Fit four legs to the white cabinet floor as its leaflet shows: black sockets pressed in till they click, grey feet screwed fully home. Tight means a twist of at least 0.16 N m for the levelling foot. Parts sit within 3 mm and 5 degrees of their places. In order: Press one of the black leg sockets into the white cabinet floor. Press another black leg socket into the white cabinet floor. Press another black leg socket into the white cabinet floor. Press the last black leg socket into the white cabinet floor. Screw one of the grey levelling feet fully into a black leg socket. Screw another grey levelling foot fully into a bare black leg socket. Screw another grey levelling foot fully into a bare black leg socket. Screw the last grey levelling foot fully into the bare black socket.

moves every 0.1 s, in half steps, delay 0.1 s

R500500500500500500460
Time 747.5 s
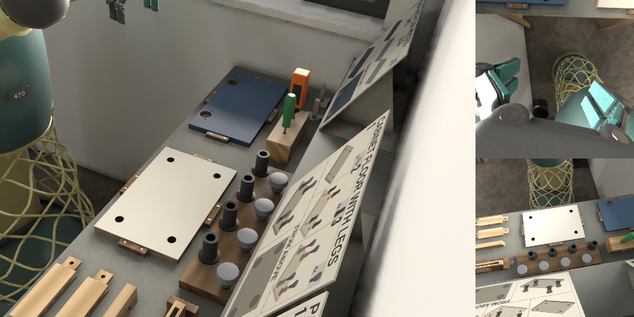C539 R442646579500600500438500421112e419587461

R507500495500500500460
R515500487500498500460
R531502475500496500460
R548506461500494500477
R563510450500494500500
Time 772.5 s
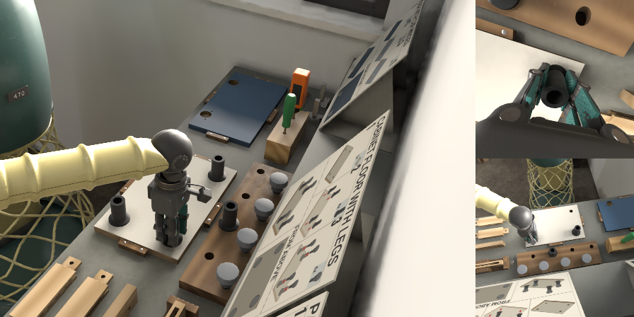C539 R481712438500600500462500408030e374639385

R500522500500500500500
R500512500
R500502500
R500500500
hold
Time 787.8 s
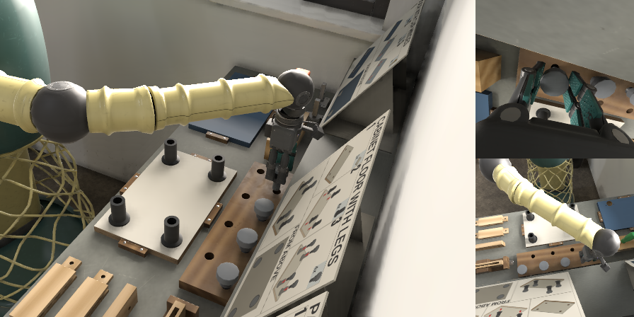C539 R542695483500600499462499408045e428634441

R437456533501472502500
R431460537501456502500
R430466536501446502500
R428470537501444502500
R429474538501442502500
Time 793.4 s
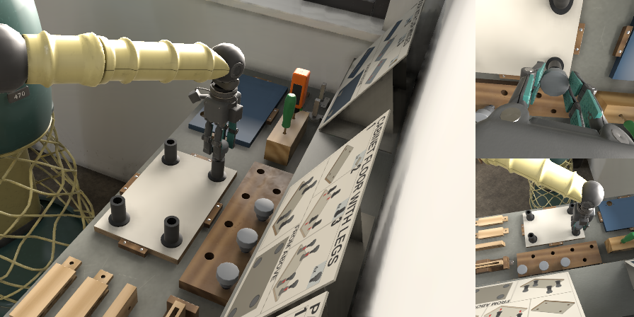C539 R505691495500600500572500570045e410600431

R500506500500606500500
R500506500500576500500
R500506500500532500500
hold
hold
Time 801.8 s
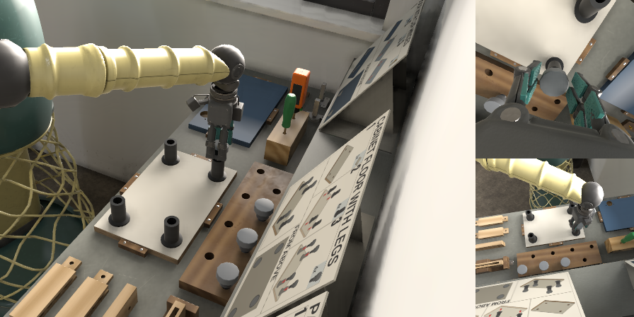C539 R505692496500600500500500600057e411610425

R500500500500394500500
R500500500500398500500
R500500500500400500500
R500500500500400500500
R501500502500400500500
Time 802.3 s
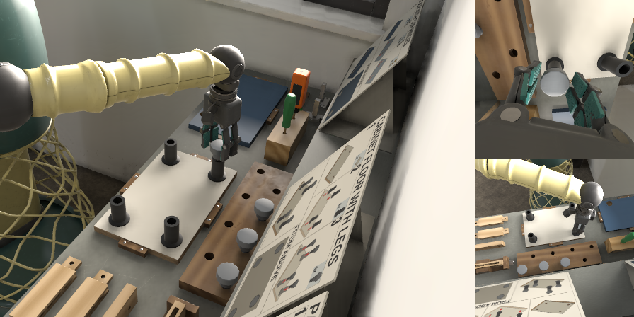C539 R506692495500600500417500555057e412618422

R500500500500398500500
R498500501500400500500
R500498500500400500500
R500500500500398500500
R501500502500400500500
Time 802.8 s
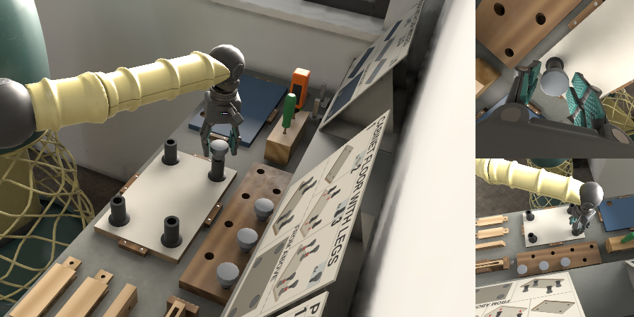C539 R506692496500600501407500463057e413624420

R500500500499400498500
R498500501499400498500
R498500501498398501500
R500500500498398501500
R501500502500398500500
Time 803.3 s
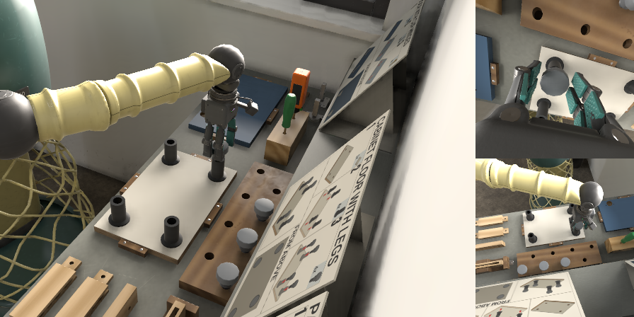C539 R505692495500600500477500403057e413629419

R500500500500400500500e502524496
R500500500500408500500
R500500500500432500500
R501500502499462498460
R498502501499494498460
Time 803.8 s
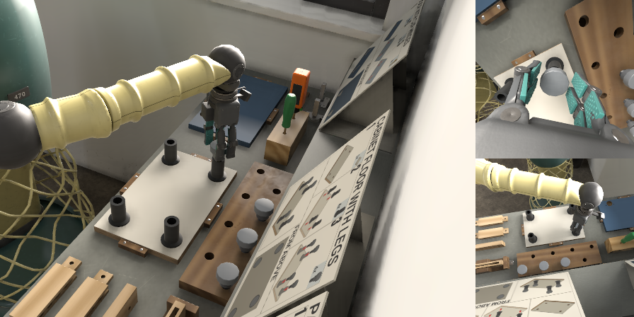C539 R506692495500600500547500412053e414633418

R498502501500528500460
R500502500501564502490
R498502501501590502490
R498502501500600500490
R498502501500600500500e498490501
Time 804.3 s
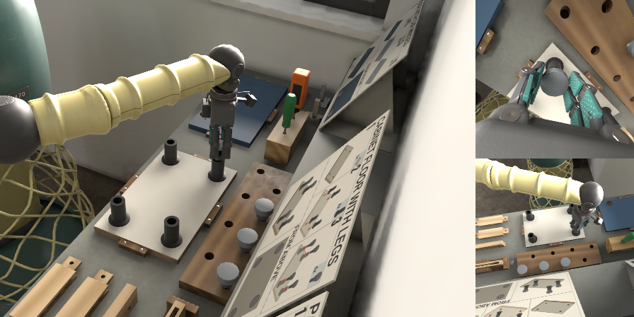C539 R506692495500600499488499401045e413629419

R498502501501600502500
R498502501503600500500
R498502501502602499500
R500504503500602500500
R501504502501602502500
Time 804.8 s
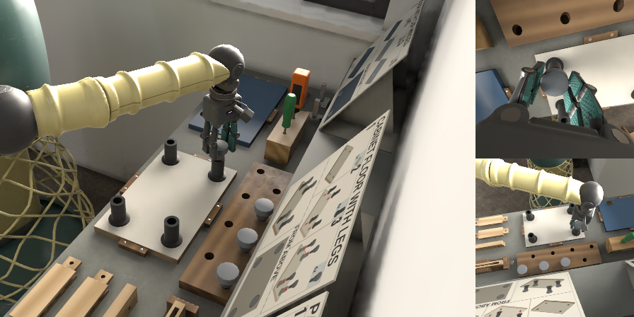C539 R505692495500600499412500453045e413625420

R501504502502604499500
R500504500502604499500
R500504500502604499500e497484502
R500504500500604500500
R501504502500604500500
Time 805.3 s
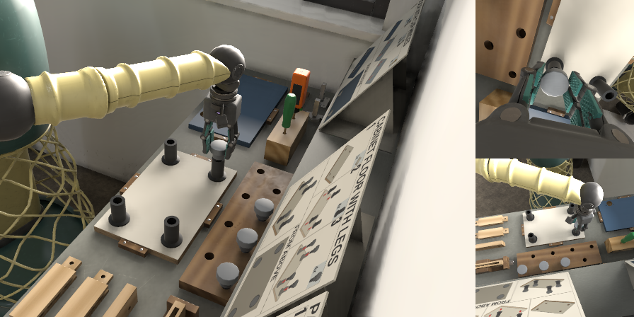C539 R505693495500600500412500548045e412619422

R501504502500604500500
R500504500499604498500
R500504500499604498500
R500504500500604500500
R500504500500604500500
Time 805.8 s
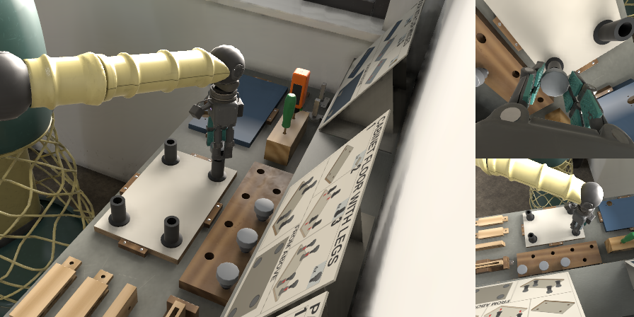C539 R505693496500600500492500600045e412610425

R500504500500604500500e497472512
R500504500500604500500
R500504500500604500500
R500504500500606500500
R500506500498606501500
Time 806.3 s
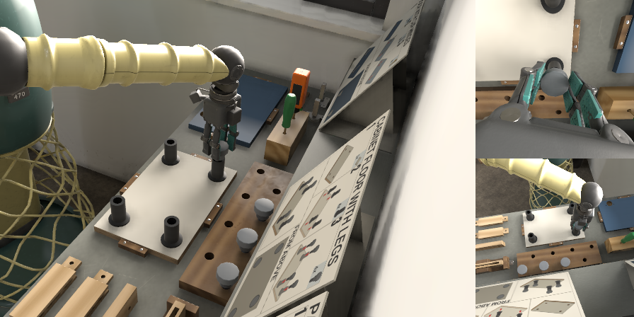C539 R506693496501600500580499560045e411601430

R500506500498604501500
R500506500500570500500
R500504500500528500500
hold
hold
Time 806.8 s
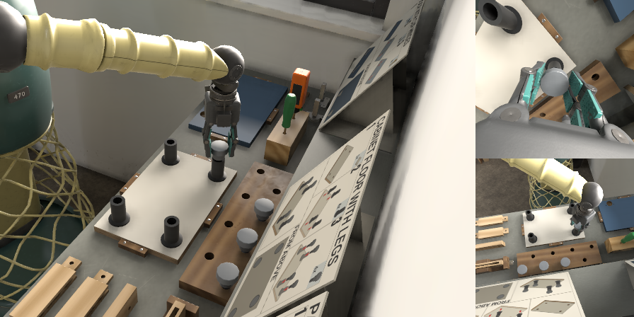C539 R506693496501600500599499512045e410595434

R500500500500500500500
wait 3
R500500500500498500511
R500502500500486500500
R500502500500470500500
R500500500500440500500
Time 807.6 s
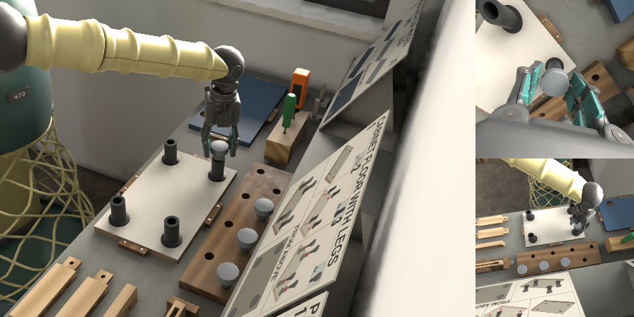C539 R506693496500600500598500519056e410597433

R498500501500410500500
R500500500498396501500
R500500500500394500500
R500500503500394500500
R500500500500394500500
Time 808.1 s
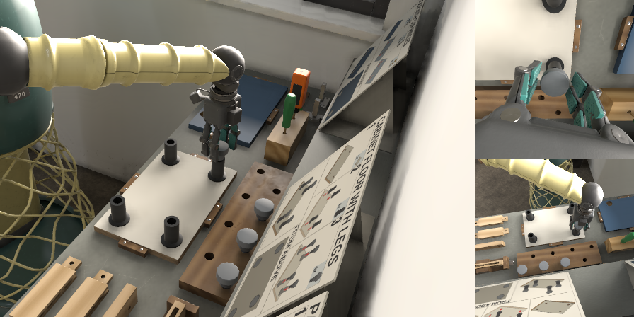C539 R505693496500600500548500588056e411607427

R500500500500394500500
R500500500500394500500
R500500500500398500500
R500500500500400500500
R501500502500398500500
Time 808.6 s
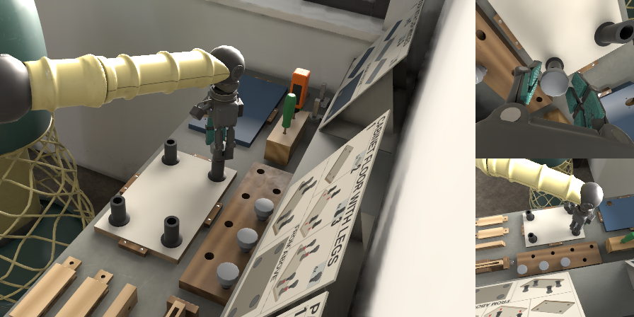C539 R505693495500600500452500588056e412615423

R500500500500400500500
R500500500500400500500
R500500500499398498500
R500500500499400498500
R500500500498398501500
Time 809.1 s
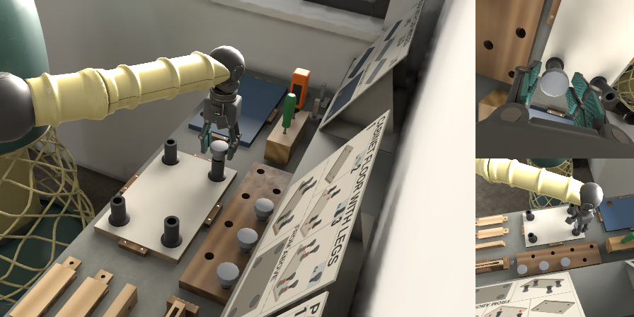C539 R506693496501600500401501511056e412622420

R498500501498398501500
R500500503500398500500
R500500500500400500500
R500500500500400500500
R500500500500400500500
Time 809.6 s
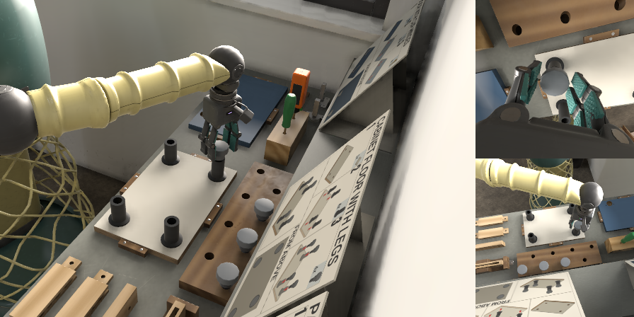C539 R505693495500600500435500424056e413628419

R500500500500398500500e501524494
R500500500500400500500
R501500502500398500500
R501500502499406498500
R498500501499432498500
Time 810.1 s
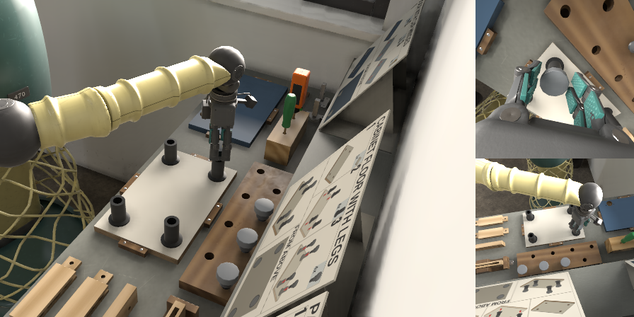C539 R506693495500600501525501403056e413633418

R498500501498462501460
R500500500498496501460
R501502502500528500460
R500502500502564499490
R500502500500588500490e497492500
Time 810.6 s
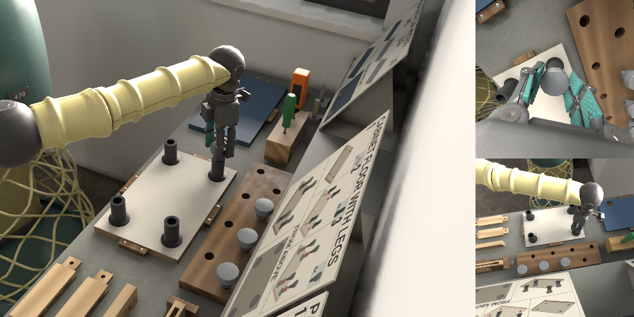C539 R506693495500600500533500406045e413632419

R500502500500598500490
R500502500500600500500
R500502500500600500500
R500502500500600500500
R500502500500602500500e500488503
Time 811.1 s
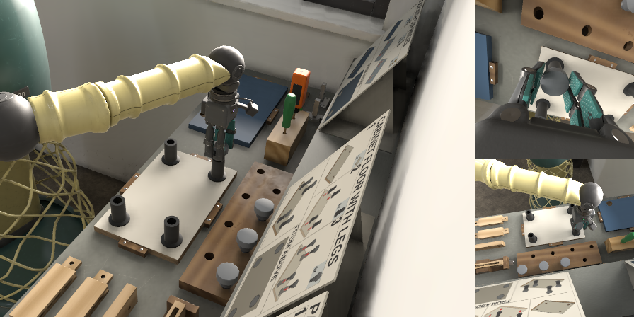C539 R506693495500600500444500417045e413627419

R500502500500602500500
R500502500500604500500
R498502501500604500500
R498502501500604500500
R500502500500604500500
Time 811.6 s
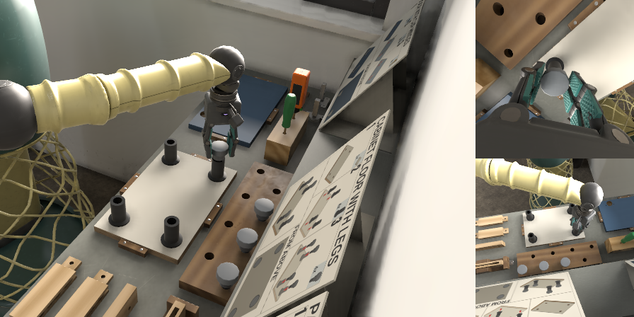C539 R506693496500600500400500501045e413622421

R500502500500604500500
R498502501500604500500
R498504501500604500500e497480507
R498504501500604500500
R500504500500606500500
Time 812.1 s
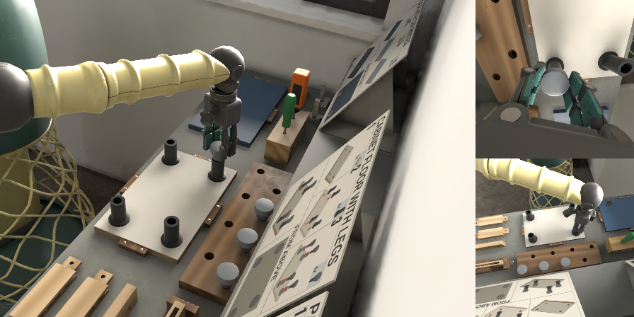C539 R506693495500600500446500584045e412615423

R498504501500604500500
R498504501500604500500
R498504501500604500500
R498504501500604500500
R498504501500604500500
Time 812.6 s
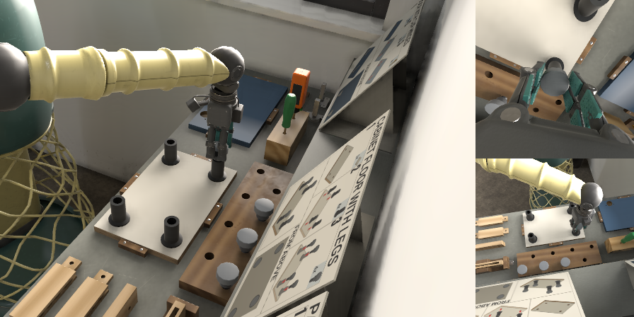C539 R506693495500600500541500591045e411606427

R498504501500604500500
R498504501500602500500
R500504503500602500500
R500504503500574500500e502480516
R498504501500530500500
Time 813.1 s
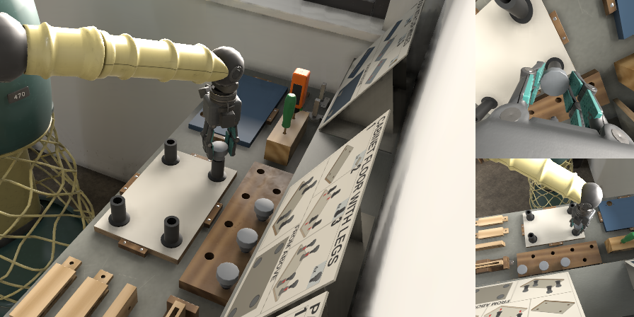C539 R506693495500600500598500519045e410597433

R500504500
hold
R500500500500500500500
hold
hold
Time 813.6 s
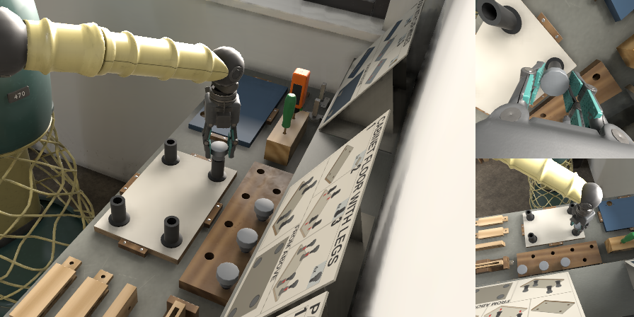C539 R506693495500600500599500512045e410597433

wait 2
R500502503500486500511
R500502503498470501500
R498502501498438501500
R500500500500408500500
R502500499502396499500
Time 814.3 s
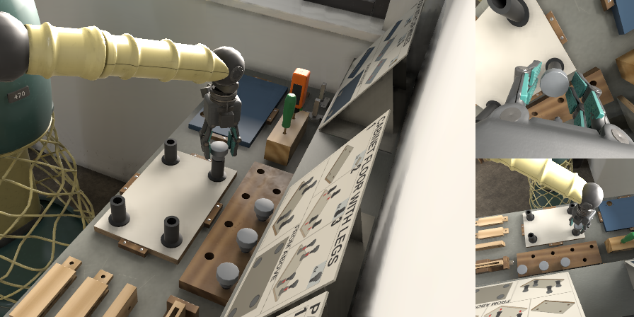C539 R505694496500600499589500545056e411602430

R500500500500394500500
R500500503500394500500
R500500500500394500500
R499500498500396500500
R500498500500400500500
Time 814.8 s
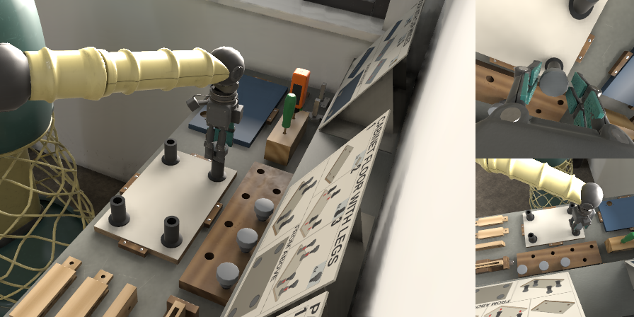C539 R505694495500600500509500600056e412612424

R500500503500400500500
R501500502500398500500
R500500500500400500500
R500500500500400500500
R500500500499400498500
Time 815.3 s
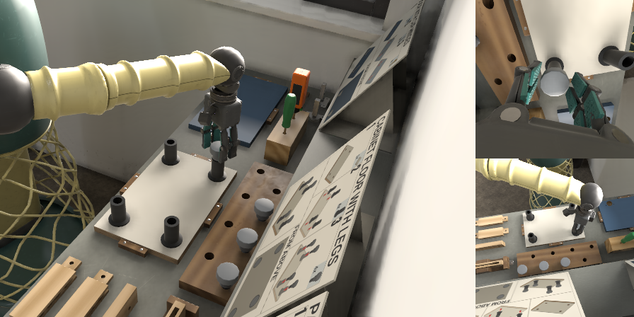C539 R505693496500600500424500565056e412619422

R500502500499398498500
R500500500500400500500
R500500500498400501500
R500500500498400501500
R501498502500398500500
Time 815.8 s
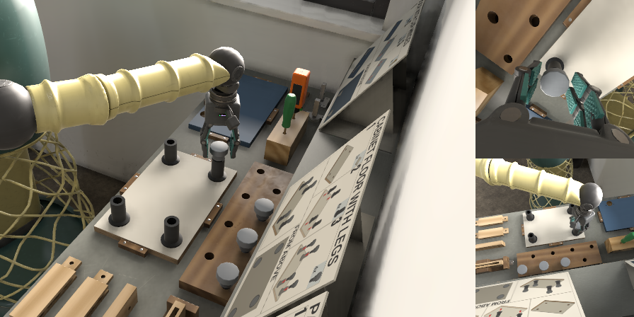C539 R506694495500600500403500474056e413625420

R500500500500400500500
R498500501500400500500
R498500501500398500500e501522494
R500500500500398500500
R500500500500398500500
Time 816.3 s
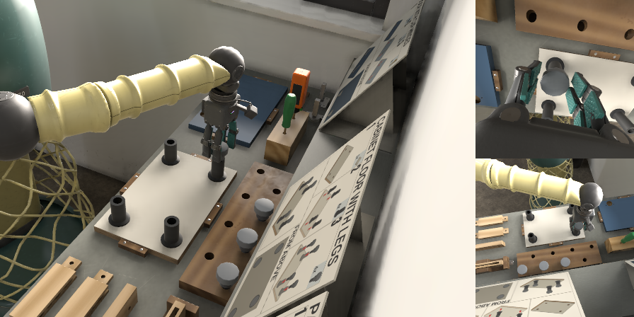C539 R505694495500600500467500406056e413631419

R501500502499400498500
R501500502499406498500
R500500500500428500500
R498500501500458500460
R498500501500492500460
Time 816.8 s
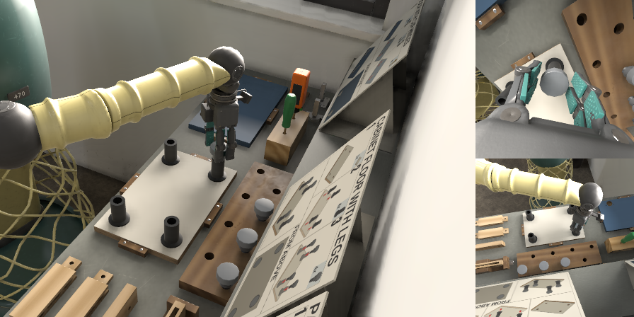C539 R506694495500600500545500411056e414633418

R500502500498524501460e500504500
R500502500500562500460
R500502500500592500490
R500502500500604500490
R500502500500604500490
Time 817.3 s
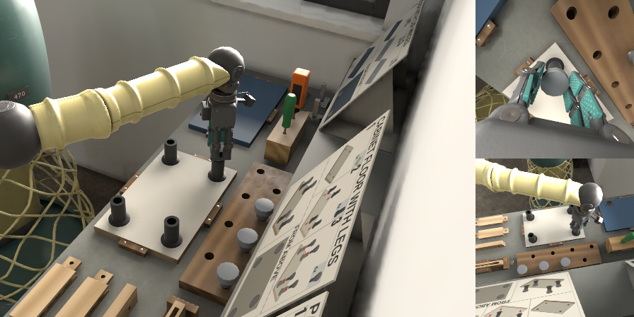C539 R505694496500600500497500400045e413631419

R500504500500604500500
R500504500500604500500e501488504
R500504500500602500500
R500506500500602500500
R500506500501604502500
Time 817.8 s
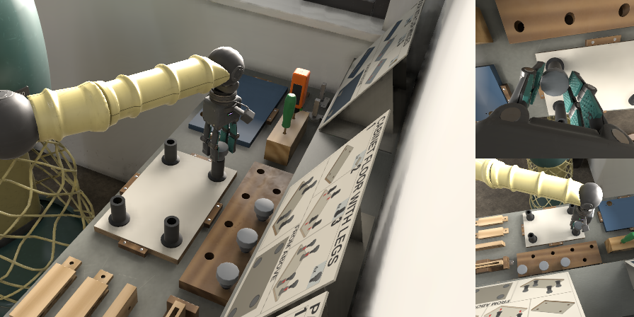C539 R505694495501600500415500447045e413626420

R500508500501604502500
R500508500500604500500
R498510501500604500500e501488504
R498510501500604500500
R500512500501602502500
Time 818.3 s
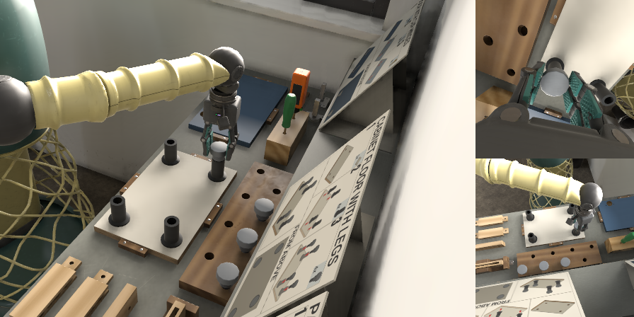C539 R505694495501600500409501542045e413621421

R500512500501602502500
R498512501500604500500
R498514501500604500500
R500514500501602502500
R501516502501604502500
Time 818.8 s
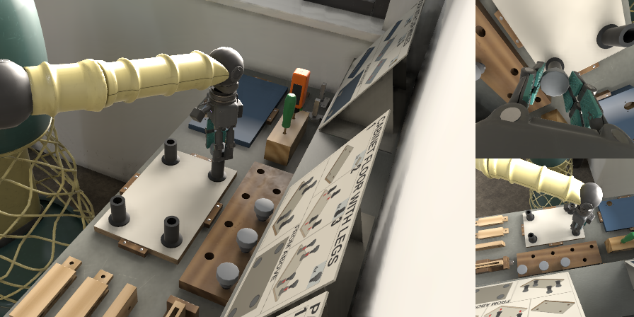C539 R505694495501600500485500599045e412613424

R500516503501604502500
R498518501500602500500
R498518501500604500500
R500520500501604502500
R500520500501604502500e502480516
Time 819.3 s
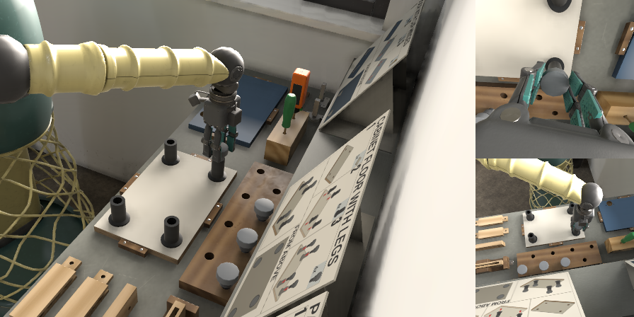C539 R506694495500600499574500567045e411604429

R498520501500602500500
R498522501500590500500
R498522501500574500500
R500522500501550502500
R500522500501532502500
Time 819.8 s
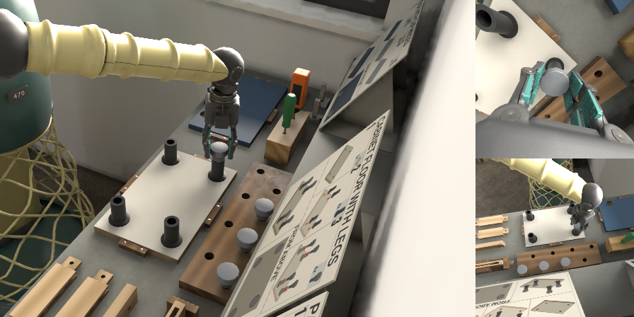C539 R506694496501600500600499493045e411597433

R498522501500518500500
hold
hold
R500514500
R500506500501500502520
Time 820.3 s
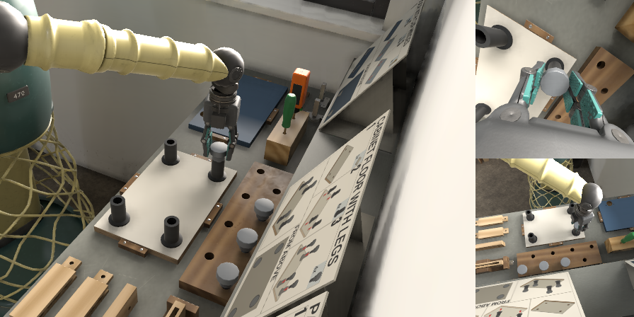C539 R506694496500600500598500482045e411596434

R498504501
R498504501
hold
R500496500499496498500
R500490500500472500500
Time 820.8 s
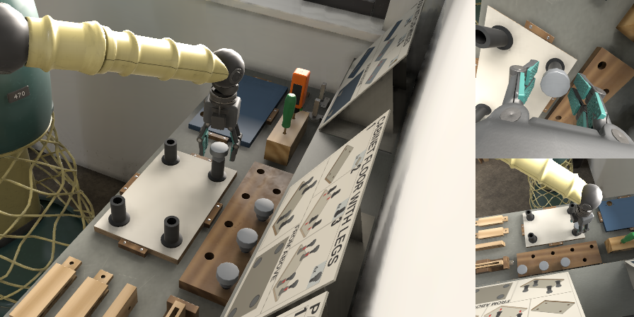C539 R505694496500600500599500483065e411596434

R500480500500446500500
R500468500500420500500
R500460500500404500500
R505468494500398500500
R512482486500398500500
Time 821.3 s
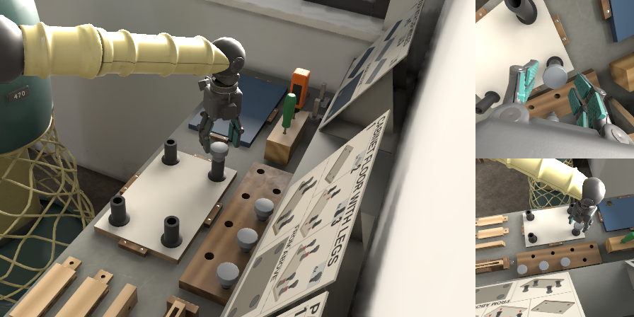C539 R506686495500600500583500556065e410601429

R516494478500402500500
R520496473500404500500
R522498472500404500500
R523502471500404500500
R523504471499404498500
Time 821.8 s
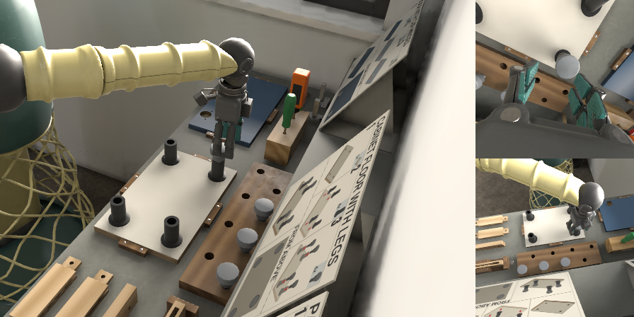C539 R511685488500600500505500600065e411611424

R520504473499404498500
R521504470499404498500
R519506472500408500500e505546487
R522506472500408500500e506550488
R520508473500408500500e508540494
